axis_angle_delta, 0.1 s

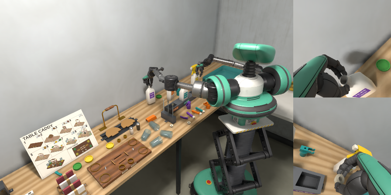R 674 2 221, 2 1 -100, 97 26 2, 18, tips 15 28 124, 23 61 125, 6 62 126, -10 43 56, -22 42 51. L 673 484 199, 0 1 -100, -95 -32 0, 19, tips 15 -29 124, 24 -64 125, 6 -62 125, -9 -40 59, -21 -40 53. Base. Camera -959 817 1100, 84 -15 -52, -22 -97 -7

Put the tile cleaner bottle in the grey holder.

right position: -4.0 -1.9 -2.8; rotation: 0.83 0.37 0.42 0.1; gripper: 0.4; thumb: 0.2 2.0 -0.6; index: -0.2 -1.2 -0.4; middle: 0.0 -0.9 -0.4; ring: 0.0 0.0 0.0; little: 0.1 -0.1 0.1
left position: -0.1 -2.1 4.6; rotation: -0.01 0.03 1.00 0.5; gripper: 0.5; thumb: 0.1 -1.8 -0.6; index: -0.1 0.8 -0.2; middle: -0.1 0.9 -0.4; ring: 0.0 -0.1 -0.1; little: 0.0 0.0 -0.1
base: 0.0 0.0 0.0
